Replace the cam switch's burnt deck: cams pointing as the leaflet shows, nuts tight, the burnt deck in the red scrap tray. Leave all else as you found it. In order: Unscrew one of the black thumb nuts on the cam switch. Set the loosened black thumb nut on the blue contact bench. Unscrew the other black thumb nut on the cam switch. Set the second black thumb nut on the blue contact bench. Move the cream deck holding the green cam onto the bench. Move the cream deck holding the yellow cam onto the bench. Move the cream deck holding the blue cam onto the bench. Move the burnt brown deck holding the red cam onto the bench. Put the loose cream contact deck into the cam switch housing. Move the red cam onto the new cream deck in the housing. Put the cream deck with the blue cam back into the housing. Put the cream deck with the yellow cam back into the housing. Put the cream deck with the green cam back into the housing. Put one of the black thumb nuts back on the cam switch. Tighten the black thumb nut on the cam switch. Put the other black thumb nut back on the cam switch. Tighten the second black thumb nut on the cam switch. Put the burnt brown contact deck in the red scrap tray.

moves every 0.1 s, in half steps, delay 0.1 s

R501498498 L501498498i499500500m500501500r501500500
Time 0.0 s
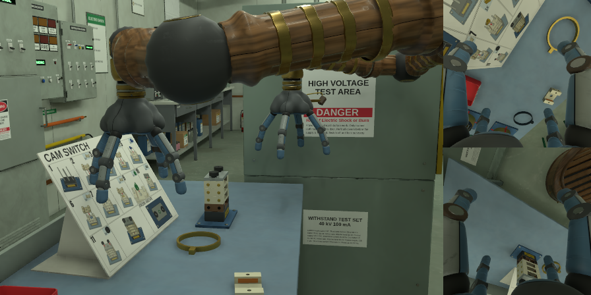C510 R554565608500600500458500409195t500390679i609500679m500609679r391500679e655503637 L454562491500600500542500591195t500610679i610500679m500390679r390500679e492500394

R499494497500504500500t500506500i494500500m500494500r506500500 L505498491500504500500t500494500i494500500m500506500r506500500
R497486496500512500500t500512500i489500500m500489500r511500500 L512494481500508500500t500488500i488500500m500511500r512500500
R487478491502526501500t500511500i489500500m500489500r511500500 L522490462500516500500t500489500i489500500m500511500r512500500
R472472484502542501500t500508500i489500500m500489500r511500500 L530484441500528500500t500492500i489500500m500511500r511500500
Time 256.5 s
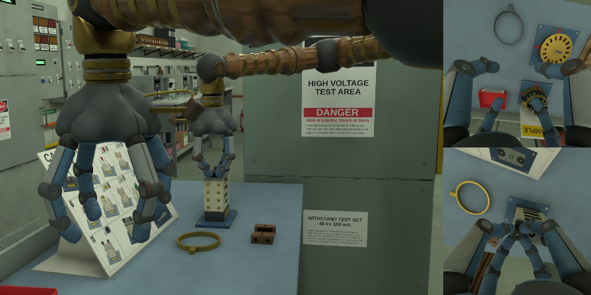C510 R494573565500600500567500575021t500480677i520499677m500520678r480500677e585494617 L464551399500600500568500427099t500559679i560500679m500441679r441500679e538490325

R502494501500482500500t500499500i501500500m500501500r499500500
R503494499500464500500t500499500i501500500m500501500r499500500
R503496499500438500500t500498499i502499499m501501499r499500499e493492496
R504498502500414500500t500497499i502499499m501501499r498500499
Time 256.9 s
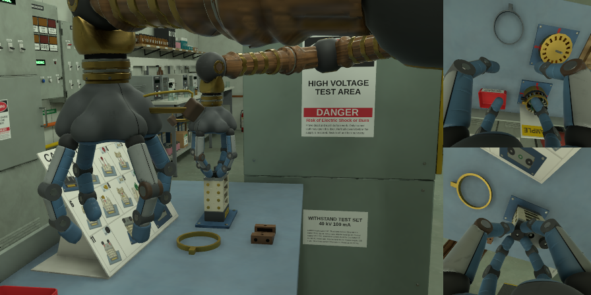C510 R494572565500600500550500586025t500479677i522500678m499523679r478500678e585494617 L464551399500600500568500427099t500559679i560500679m500441679r441500679e538490325

R504498502500404500500t500496500i503499499m501503499r496500499e495492497
R504500502500404500500i503500500
R502500501500404500500r498501500e496490498
R502500501500404500500t500498501i502501501m500502501r498500501
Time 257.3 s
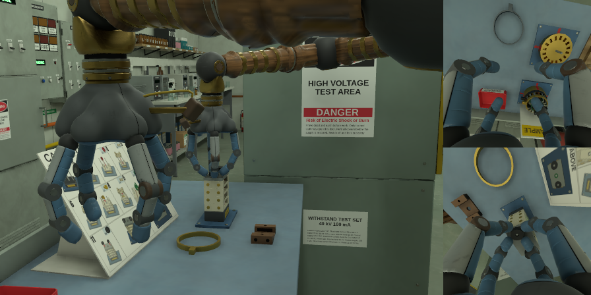C510 R494573565500600500481500598032t500475677i525499677m500526678r474499677e584492617 L464551399500600500568500427099t500559679i560500679m500441679r441500679e538490325

R504498502500404500500t500498501i502501501m500502501r498500501e496490498
R504498500498404499500t500497501i502500501r498500501
R504498502500404500500t500498501i502500501r498500501
R502498501500404500500e492498494
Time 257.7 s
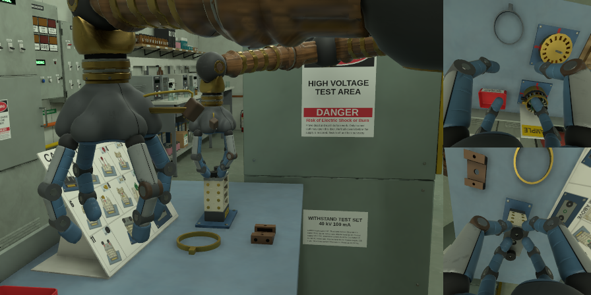C510 R494572565500600500420500560036t500472678i527500678m500528678r472500678e584490617 L464551399500600500568500427099t500559679i560500679m500441679r441500679e538490325

R502498501500404500500
R502498501500404500500e495490497
R504500500500406500500
R502496501500406500500e496494498
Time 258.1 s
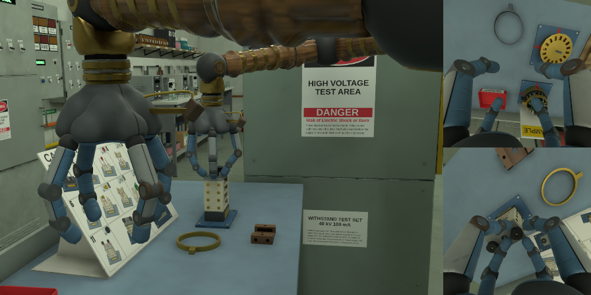C510 R494573565500600500400500491037t500471679i528500678m500528678r472500678e584489617 L464552399500600500568500427099t500559679i560500679m500441679r441500679e538490325

R504498502500408500500
R504500502500408500500e494500495
R504498502500408500500
R502498501500408500500e492498494
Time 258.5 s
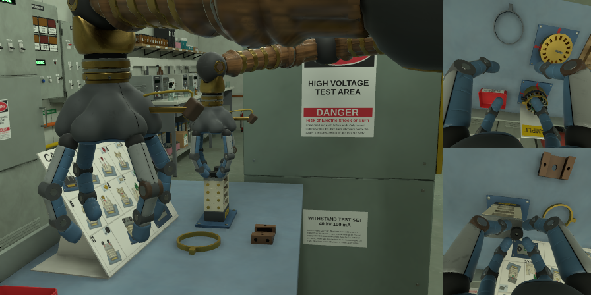C510 R494572565500600500430500428037t500471679i528500678m500528678r472500678e584488617 L464551399500600500568500427099t500559679i560500679m500441679r441500679e538490325

R504502500500408500500
R503498499500408500500e496492498
R504498502500408500500
R502496501500408500500e494500495
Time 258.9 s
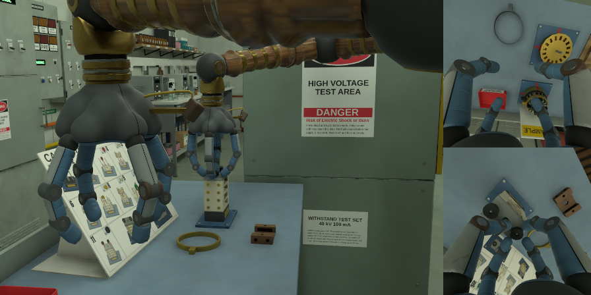C510 R494573565500600500493500400037t500471679i528500678m500528678r472500678e584487617 L464552399500600500568500427099t500559679i560500679m500441679r441500679e538490325

R502496501500410500500
R504500500499410502500e496496498
R504502500499408502500
R502496501500408500500e496498495
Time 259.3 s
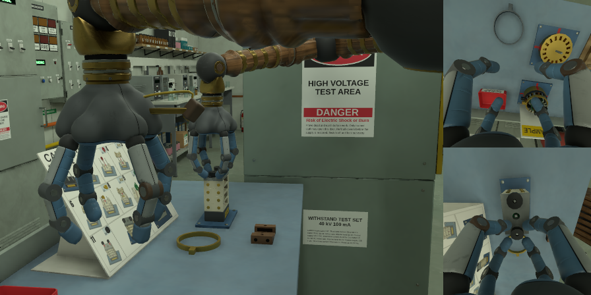C510 R494573565500600500559500419037t500472679i528500678m500528678r472500678e584486617 L464552399500600500568500427099t500559679i560500679m500441679r441500679e538490325

R502496501500408500500
R504500502500408500500e495498497
R504502500499408502500
R502496501499408502500e497498496
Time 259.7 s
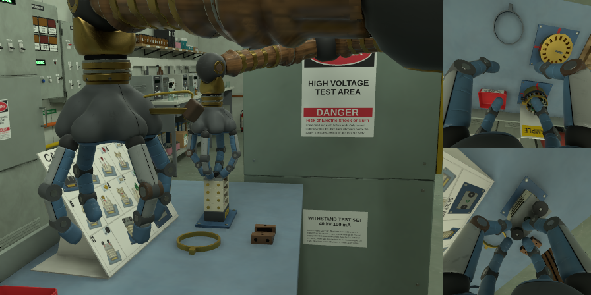C510 R494573565500600500597500476037t500472679i528500678m500528678r472500678e584485617 L464552399500600500568500427099t500559679i560500679m500441679r441500679e538490325

R501496503500408500500
R504498502500426500500
R504502500500464500500
hold
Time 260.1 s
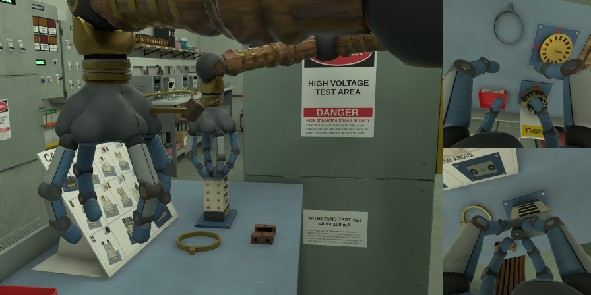C510 R494573565501600500594500535037t500472679i528500678m500528678r472500678e584485617 L464552399500600500568500427099t500559679i560500679m500441679r441500679e538490325

hold
R503498499499500502500
hold
R504498502500500500500
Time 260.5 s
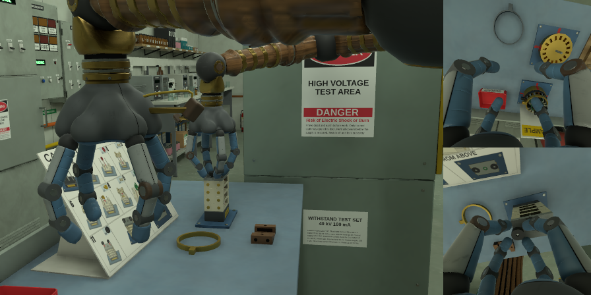C510 R494573565500600500593500536037t500472679i528500678m500528678r472500678e584485617 L464551399500600500568500427099t500559679i560500679m500441679r441500679e538490325

Rt500505500i496500500m500496500r504500500
R502498501500502500500
R503498499500504500500t500505500i496500500m500496500r504500500
R504498500500506500500t500505500i495500500m500496500r505500500
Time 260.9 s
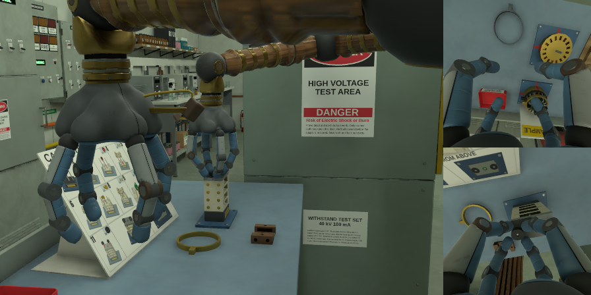C510 R494572565500600500594500535029t500476679i525500679m500525679r475500679e584485617 L464551399500600500568500427099t500559679i560500679m500441679r441500679e538490325

R504498502500514500500m500496500
R504498502500526500500t500501499i499500499m500499499r501500499
R502500501500544500500t500505496i492500495m500492495r507500495
R502500501500570500500t500510494i485501492m499485492r514500492e496506495
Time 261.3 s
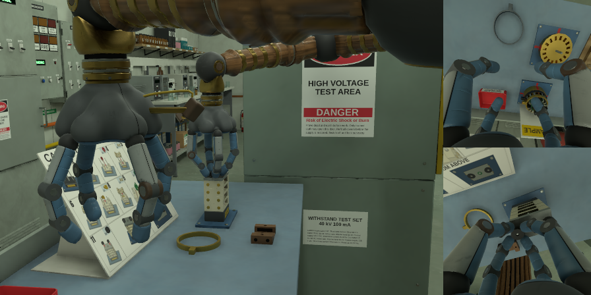C510 R494572565501600500598500520024t500479679i523500679m501523678r478500678e584486617 L464551399500600500568500427099t500559679i560500679m500441679r441500679e538490325

R504498500500590500500t500514492i479501488m499478488r520500489
R504496500502596501500t500515492i478501487m499477487r521500488e498500499
R503496499502596501500
R503496499500596500500m498478487e494506495
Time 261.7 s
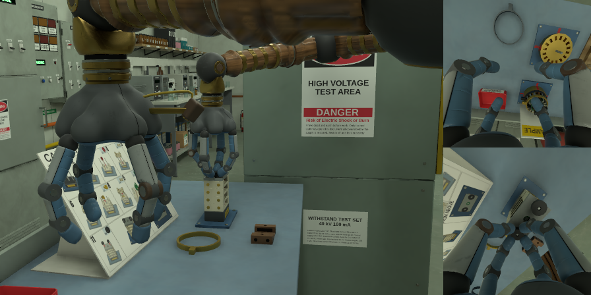C510 R494573565500600500589500455020t500481677i520499677m501520677r481500676e584487617 L464552399500600500568500427099t500559679i560500679m500441679r441500679e538490325

R502496501499596502500i478502487
R504496500499596502500r520499488e498504499
R503496499500596500500
R503496499500596500500e492506494
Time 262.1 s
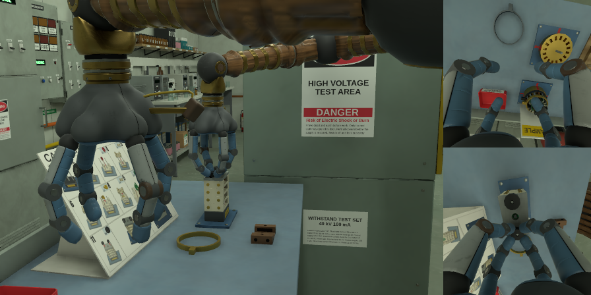C510 R494573565499600500536500407020t500481677i520499677m501520677r481500676e585488617 L464552399500600500568500427099t500559679i560500679m500441679r441500679e538490325

R503496499500596500500
R503496499498596499500e496508495
R503496499497596501500
R503496499499594502500e494510495
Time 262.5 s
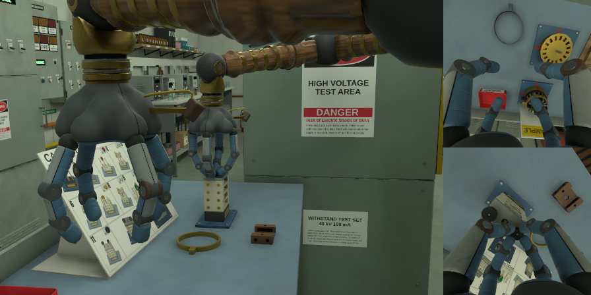C510 R494573565500600500465500406020t500481678i520499677m501520677r481500677e584489617 L464551399500600500568500427099t500559679i560500679m500441679r441500679e538490325

R503496499500594500500
R501496498500596500500e494508495
R501496498500596500500
R501496498500596500500t500515491i479503487m498479487e494508495
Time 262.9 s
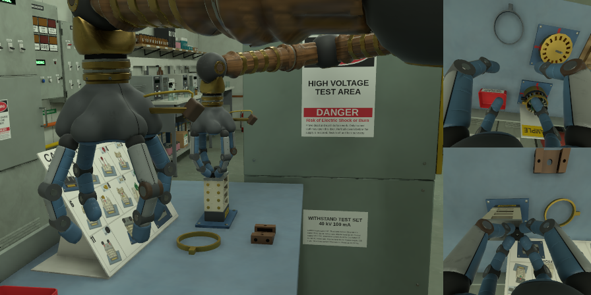C510 R494573565500600500412500453020t500481678i520499677m501520677r481499677e585491617 L464551399500600500568500427099t500559679i560500679m500441679r441500679e538489325

R501496498499596502500
R501496498499596502500e496510495
R500496500499596502500
R500496500500596500500e496508495
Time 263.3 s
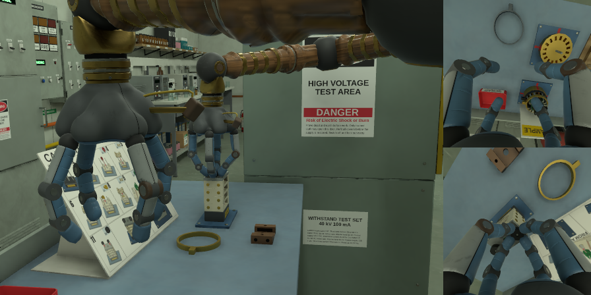C510 R494573565500600500403500524020t500481677i520499677m500520677r480499677e585492617 L464551399500600500568500427099t500559679i560500679m500441679r441500679e538489325

R500496500500596500500
R500496500499596502500e497512496
R502496501499596502500
R502496501499596502500e497510496
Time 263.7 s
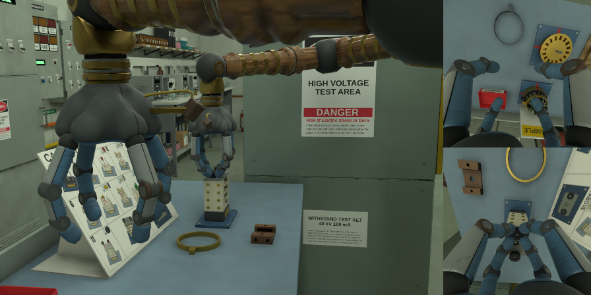C510 R494573565501600500444500583020t500481677i520499677m500520677r480499677e585495617 L464551399500600500568500427099t500559679i560500679m500441679r441500679e538490325

R500496500500596500500
R500496500502596501500i480503488r521498487e497510496
R502496501502596501500
R502496501499596502500m496478487e499512497
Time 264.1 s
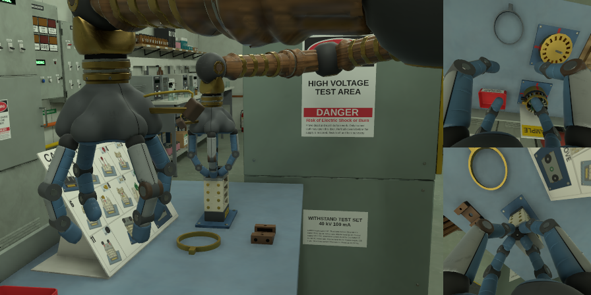C510 R494573565501600500513500599020t500481677i520498677m502520677r481501677e585497616 L464551399500600500568500427099t500559679i560500679m500441679r441500679e538490325

R502496501499596502500
R501496503500572500500i479506488m493478487r521495487
R501494503500534500500i479508488m491478487r520493488
hold
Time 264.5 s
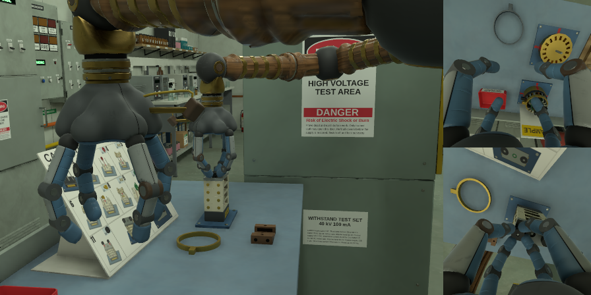C510 R494573565501600499566500575020t500481677i520496677m505520677r481503676e586500616 L464551399500600500568500427099t500559679i560500679m500441679r441500679e538490325

Ri479509488m489478487r520491488
Rt500514492i479507488m492478487r519494488
Rt500507497i490504495m496490495r509496495
R501496503502500501500t500499500i500499500m501500500r500501500
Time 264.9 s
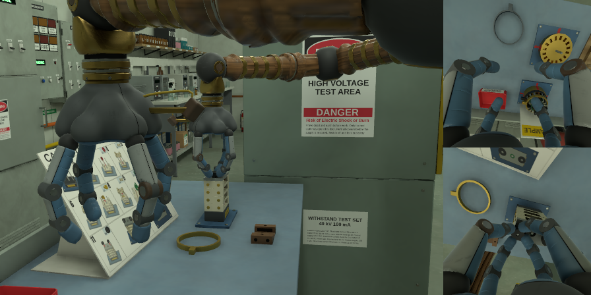C510 R494573565501600500566500575020t500481677i520497677m505520677r481503676e586501616 L464551399500600500568500427099t500559679i560500679m500441679r441500679e538490325

R501496503502490501500i501500500m500501500r499500500
R501498503500474500500t500499500i501501500m499501500r499500500
R502500501500452500500t500499499i502501499m499502499r499499499e495492497
R502500501500426500500t500497499i503500499m500503499r498500499
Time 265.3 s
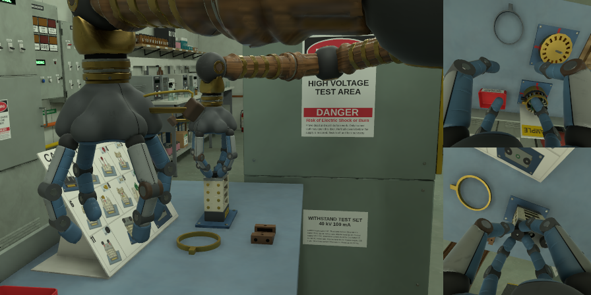C510 R494573565500600500555500583024t500479678i522497678m504523678r478503677e585500616 L464551399500600500568500427099t500559679i560500679m500441679r441500679e538490325

R504498502500410500500t500496499i504500500m501504499r497500499e496482500
R504498502500406500500t500497500i502500500m501503500
R504498502500408500500m500501500
R503500499498408499500t500499501i501501501m499500501r499500501e495490497
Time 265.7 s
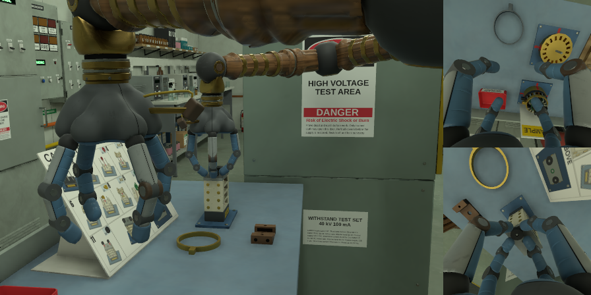C510 R494573565500600501491499600032t500475677i525497677m505526677r476503676e585497616 L464551399500600500568500427099t500559679i560500679m500441679r441500679e538490325

R502498501498406499500t500498501i502502501m497501501r498498502
R502496501500408500500t500497501i503502501m496502501r497498502e493490496
R504498500500432500500i502502501m497502501
R504498502499470502500t500498501r498499501
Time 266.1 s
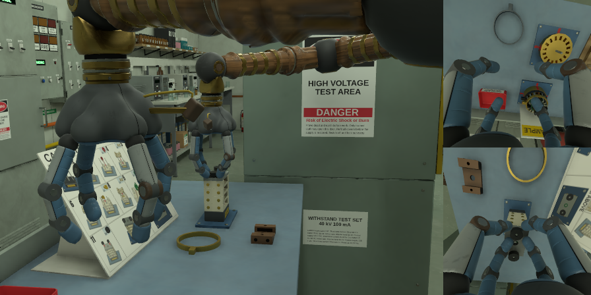C510 R494573565500600501430500572035t500473678i527499678m501527678r473501678e585494616 L464551399500600500568500427099t500559679i560500679m500441679r441500679e538489325

R504500502i501501501m499501501
R504500502500500500500
hold
Rt500501500i499500500m500499500
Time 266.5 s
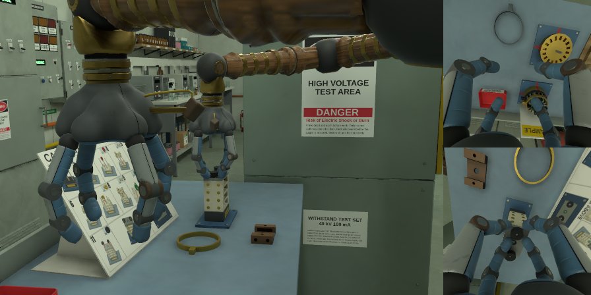C510 R494573565500600500425500566038t500471679i529500679m500529679r472501679e585494617 L464551399500600500568500427099t500559679i560500679m500441679r441500679e538489325

R503498499t500505500i495500500m500495500r504499500
R503498499500502500500i495500500m500495500
R502498501500504500500t500505500i494500500m500494500r505500500
R504498502500508500500t500505500i494500500m500494500r505500500
R504498502500516500500t500501499i498500499m500498499r501500499e498496499
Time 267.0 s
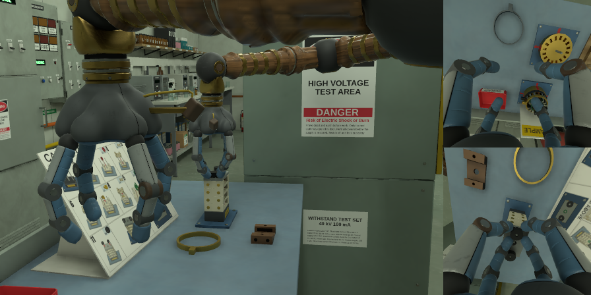C510 R494573565500600500426500568028t500476679i524500679m500524679r475500679e585494616 L464551399500600500568500427099t500559679i560500679m500441679r441500679e538489325

R502498501500528500500t500505496i492500495m500492495r508500495
R502498501500548500500t500510494i486501491m499485491r515500492
R502498501499572502500t500512494i483502490m498483490r517499491e497512496
R504496500499586502500i483503491m497482490r518497490
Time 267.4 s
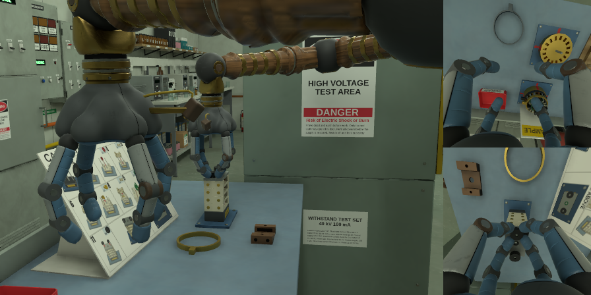C510 R494573565501600500443500582023t500479677i520498678m502521678r477502678e585495616 L464551399500600500568500427099t500559679i560500679m500441679r441500679e538490325

R504496500500588500500t500512494i482505490m495480489r520495489e499510497
R502496501500588500500t500512493i481507489m492480488r520492489
R502494501500590500500t500514492i479510487m488478487r520489488e495514493
R502494501502592501500i480512488m486479487r519485488
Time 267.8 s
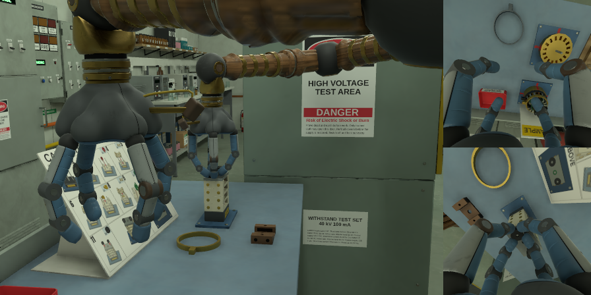C510 R494573565501600500505500600019t500480677i518494677m508519677r481508676e585497616 L464551399500600500568500427099t500559679i560500679m500441679r441500679e538490325

R504494500502590501500i483515489m484480488r521481487e499508497
R505494498500566500500i485519490m482481488r521477487
R505494498500532500500t501514492i485520490m481482488r521476487
Rt501514492i485522490m480482488
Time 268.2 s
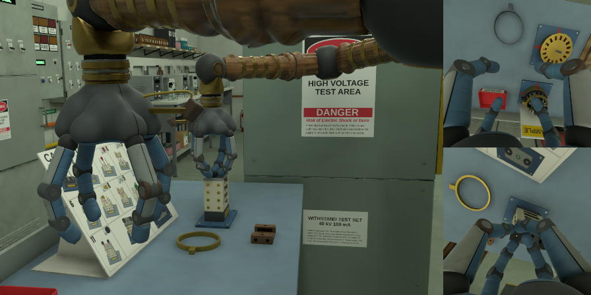C510 R494573565501600500561500579016t500481677i515491675m510517676r481511676e585500616 L464551399500600500568500427099t500559679i560500679m500441679r441500679e538490325

Rt501514491m479482488
Rt501513492i485519490m481482488r521479487
Rt500507497i492507496m492491495r511490495 L507500508
Rt500500501i500499500m501500500r500499500 L513502518
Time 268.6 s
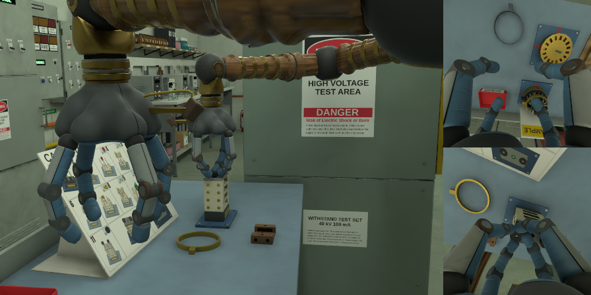C510 R494573565501600500563500577016t500481676i515491675m509517676r481511676e585500616 L464551399500600500568500427099t500559679i560500679m500441679r441500679e538490325

R505494498500504500500t500499500i501500500m500501500r499500500 L521506538500502500500
Rt500498499i502501500m498502500r498499500 L531512561
R504488500t500498499i502502499m497502499r497499500 L538518580500502500500e463516528
R504478502t500497499i502502499m497503499r496499500 L543522592500504500500e454512537
